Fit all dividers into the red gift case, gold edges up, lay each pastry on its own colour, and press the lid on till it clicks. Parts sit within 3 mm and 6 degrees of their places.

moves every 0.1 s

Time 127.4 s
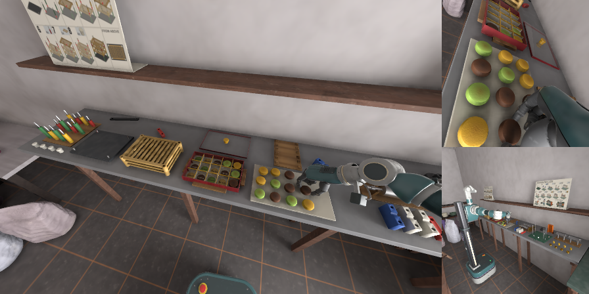C546 R584624321500600500426500568020t515523625i515571626m506544574r490540566l479539559e627558231 E509546

Rt500506499i500493499m500500498r500500498l500501499
R499499499m500500497r500500497l501500497
R499497499t500507498i500493499m500500497
R499495499t501507499i501493499m500500497r500500497l501501498
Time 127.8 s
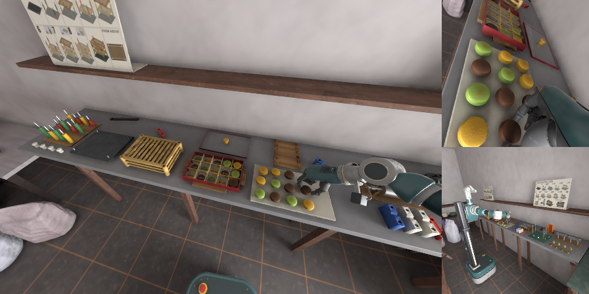C546 R584623321500600500426500568018t515524624i515570626m506544571r490540563l479539556e627558231 E509546

R499490500m500500497r500500497l500500498
R496486500i501493499m500500497l500500498
R486482503t500507499m500500497r500501497l500500498e501494505
R474482506e499497513
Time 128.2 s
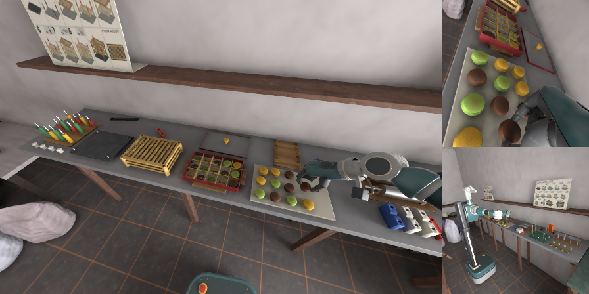C545 R581617322500600500427500568017t515524625i515569626m506544567r490541560l479540554e627556232 E509546

R462487511t500505499i500494499m500500498l500501499
R453496513t500504499i500496499
R449499514500501500500t500503499i500497499m500500501r500500501l500500501
R448499513t500502499i500498499m500500502r500500502
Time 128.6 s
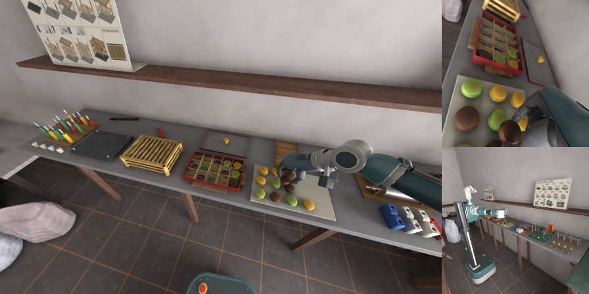C546 R561615328500600500427500568017t515524624i515569625m506544567r490541559l478540554e625558244 E509546

R448498513m500500503r500500503l500500502
R448498513t500505499i501495499r500500501e486503541
R449498513t500506499i501494499m500500499r500500499l501500500
R449499513i501493499r499501498l501500498
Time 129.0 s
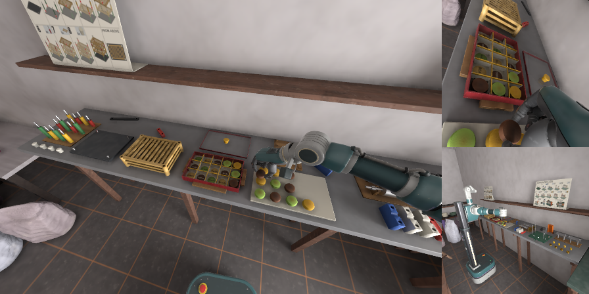C546 R539615334500600499427500568017t515525624i515569625m506544568r490541560l479540555e619560262 E509546

R449499513m500500498
R449499513m500501498r500501498
R449500513t501506499l500501499e469504540
R451501513e468502537
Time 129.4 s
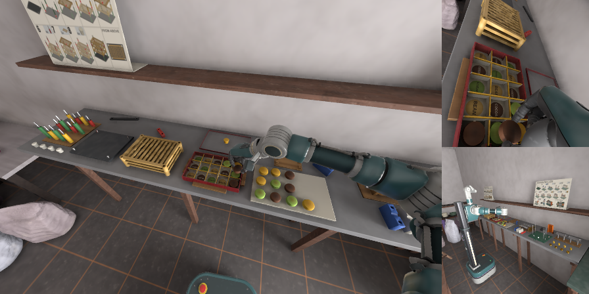C546 R517615341500600499427500568017t515525624i515568625m506545566r490542558l479541553e607563281 E509546

R460504510
R472508506
R486507503
R495502500
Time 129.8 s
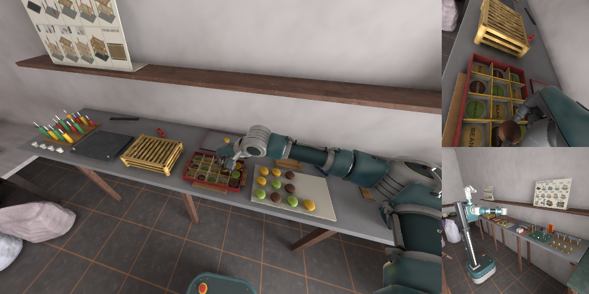C546 R508617344500600499427500568017t515525624i515568625m506545566r490542558l479541553e599565289 E509546

hold
hold
R499503499
R499506499
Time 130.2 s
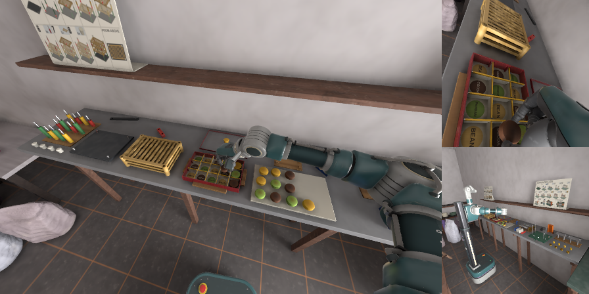C546 R507618343500600499427500568017t515525624i515568625m506545566r490542558l479541553e598566290 E509546

R499507499
R498506499
R498504499
hold
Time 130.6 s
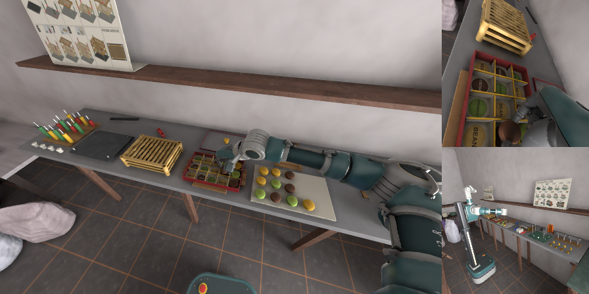C546 R507621343500600499427500568017t515525624i515568625m506545566r490542558l479541553e598567289 E509546

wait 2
Rt500503500i500497500
Rt500499500i500500501
Ri500501500
Rt500498500i500501500
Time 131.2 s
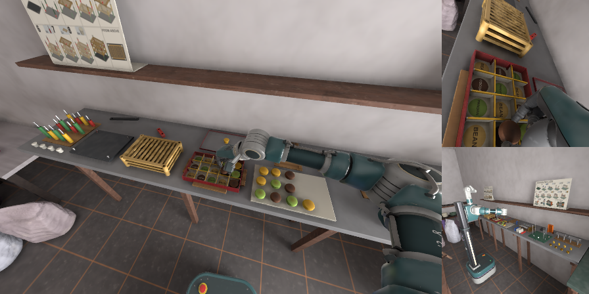C546 R507621343500600499427500568019t515524624i515569626m506545566r490542558l479541553e598567289 E509546

Rt500498500i500502499
Rt500497500i500503500
Rt500495500i500506500m500499503r500500502l500499502
Ri500505500m500499505l500498503
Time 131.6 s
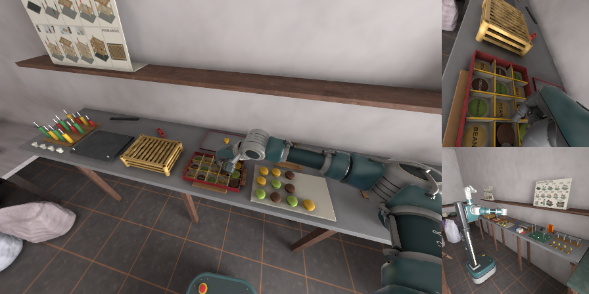C546 R507621343500600499427500568023t515521624i515572626m506544566r490542559l478541553e598567289 E509546

Rm500499507r500497504l500499502
Rr500498504l500500502
Rm500500504l500500502
Rr500500502
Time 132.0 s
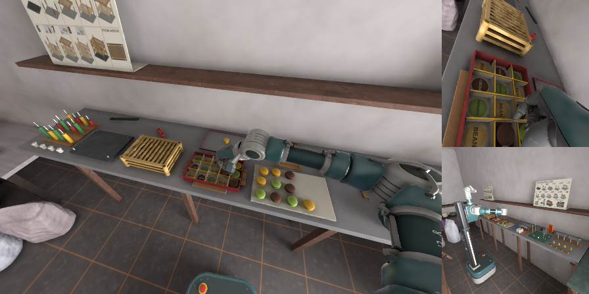C546 R507621343500600499427500568027t515518624i515576625m506543573r490540563l478540556e598567289 E509546

R502495497r500500502l500500502
R508486494500501499500
R521484489r500500502l500500502
R536491482500502500500
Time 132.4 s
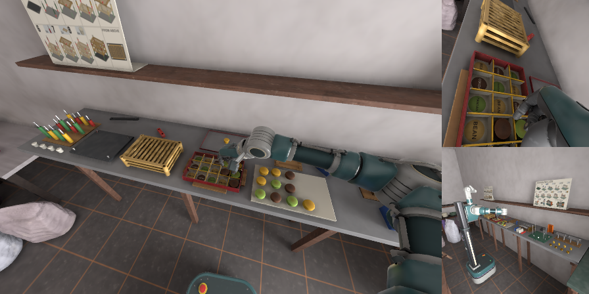C546 R512616341500600500428501569027t515518624i515576625m506543574r490540565l478540558e602565286 E509546

R547497476500503500500l501499501
R550499475500504500500e535493454
R548499475500503500500e531491452
R547499475500503500500e528489449
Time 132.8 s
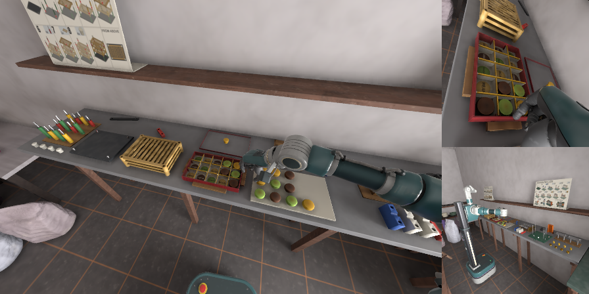C546 R533616331500600500431500573027t515518624i515576625m506543574r490540566l479539559e617562267 E509546

R548499475500503499500e524490447
R549498476500503499500
R549499476499503500500
R549499475499503500500
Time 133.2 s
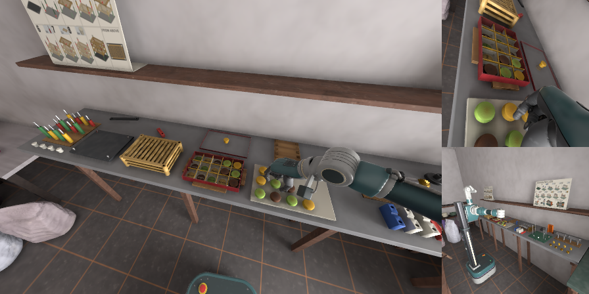C546 R554615320500600500435500576027t515518624i515576625m506543574r490540566l479539559e626558243 E509546

R549499475500503499500
R548499476500503499500
R543502478499503500500
R533507483499503500500
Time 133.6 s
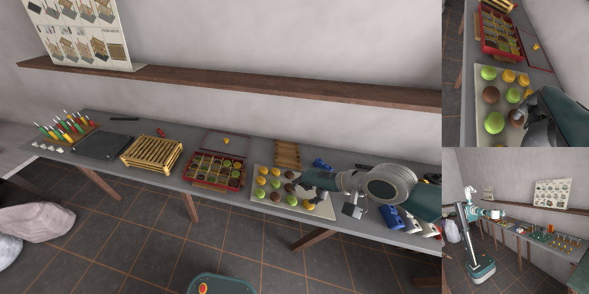C545 R575615310500600500438500579027t515518624i515576625m506543574r490540566l479539559e627553220 E509546

R520508490
R508505495
R501501499
hold
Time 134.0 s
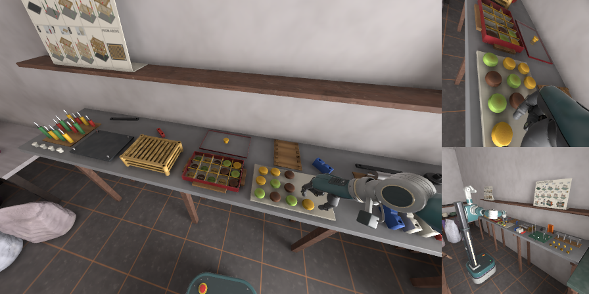C545 R581617307500600500439500580027t515518624i515576625m506543574r490540566l479539559e626552216 E509546

hold
hold
R498506499
R498512499501500500500
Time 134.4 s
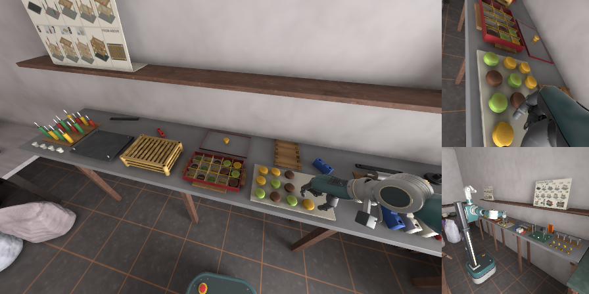C545 R581619307500600500440500580027t515518624i515576625m506543574r490540566l479539559e626552216 E509546

R498515500
R498513500
R498508499
hold
